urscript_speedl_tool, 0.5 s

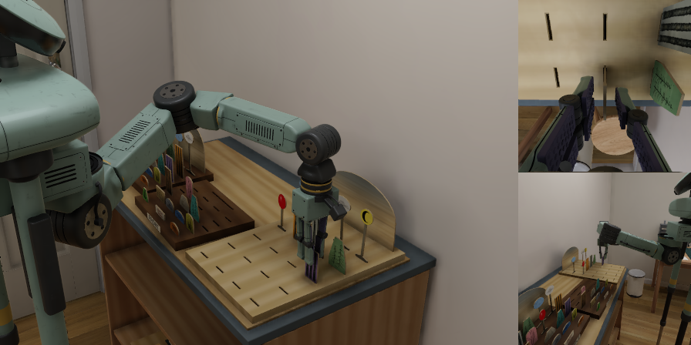R 120 685 1085, 0 100 0, 83 0 55, 24. Base. Camera 784, 0 42 91, 100 -1 0

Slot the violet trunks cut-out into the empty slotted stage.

speedl(in_tool([0.000, 0.000, 0.009, 0.00, 0.00, 0.00]), a=5)
rq_move(255)
set_base([0.000, 0.000, 0.000])
